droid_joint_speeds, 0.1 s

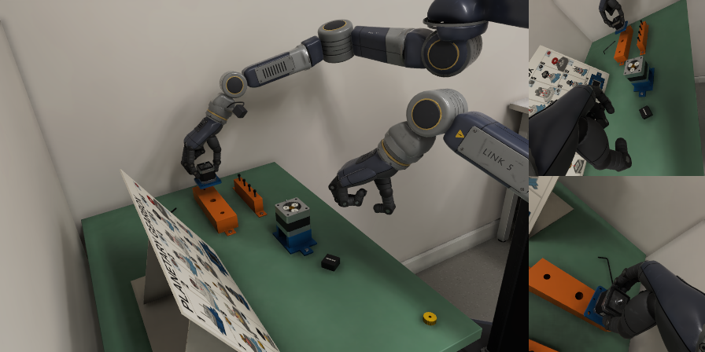R joints 65 89 -104 55 107 -42 -17, 598 -514 106, 0 0 -100, 100 1 0, 36, tips 15 20 124, 23 71 125, 6 71 125, -10 42 56, -22 41 51. L joints 20 70 -73 103 59 -76 21, 437 -56 170, 0 0 -100, -57 82 0, 27, tips 16 -18 107, 16 -76 108, 6 -44 74, -10 -40 66, -22 -39 60. Torso joints 560. Base. Camera 845 470 607, -34 -81 -47, -90 43 -9

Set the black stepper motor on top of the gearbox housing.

[0.17, 0.48, -0.28, 0.97, -0.26, 0.27, 0.98, 0.78, 0.000, 0.000, 0.000, 0.000, 0.000, 0.000, 0.000, 0.000, 0.000, 0.000, 0.000, 0.000, 0.000, 0.000, 0.000, -0.01, 0.01, 0.01, 0.00, 0.01, -0.01, 0.00, 0.72, 0.000, 0.000, 0.000, 0.000, 0.000, 0.000, 0.000, 0.000, 0.000, 0.000, 0.000, 0.000, 0.000, 0.000, 0.000, -0.003, 0.000, 0.000, 0.00]
